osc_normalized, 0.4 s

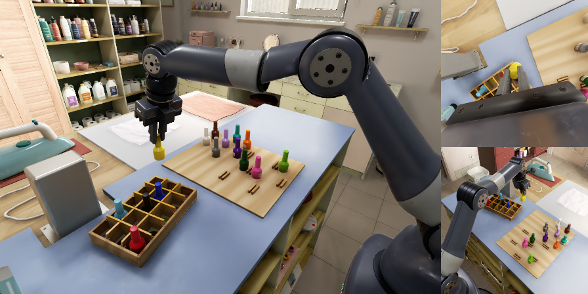R 707 146 170, 27 -2 -96, -8 -100 -1, 15. Base. Camera 205 499 492, 53 -68 -51, -78 -63 2

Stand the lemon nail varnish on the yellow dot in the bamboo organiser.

[-0.152, 0.529, -0.012, 0.000, 0.000, 0.000, 0.99, 0.000, 0.000, 0.000]
